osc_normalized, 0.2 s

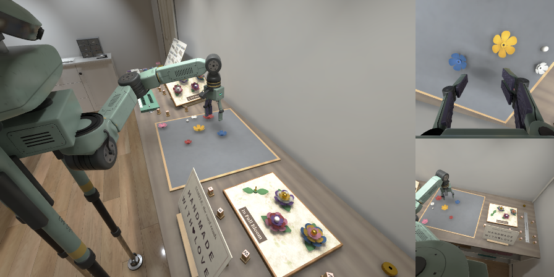R 731 205 945, 0 0 -100, -38 93 0, 69. Base. Camera 397 -567 1406, 29 76 -58, 92 -38 -4

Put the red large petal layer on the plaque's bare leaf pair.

[0.026, 0.298, -0.005, 0.005, -0.003, 0.159, -0.15, 0.000, 0.000, 0.000]
